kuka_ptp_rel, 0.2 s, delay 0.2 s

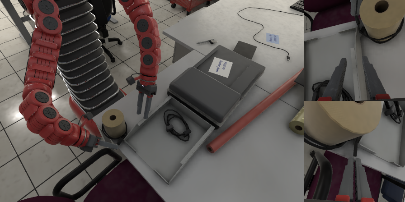R joints -4 14 22 10 72 -29 38, 675 -251 30, 38 54 -75, 80 20 56, 3. L joints -58 38 36 -13 14 -12 61, 666 -85 94, 27 -45 -85, -96 -2 -29, 34. Torso joints 670. Camera 981 -352 730, -42 43 -80, 69 72 2

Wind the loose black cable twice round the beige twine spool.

R: GRIP(0.0)
L: PTP_REL {A1 0.30, A2 -0.33, A3 -0.60, A4 0.02, A5 1.65, A6 0.02, A7 -0.40}
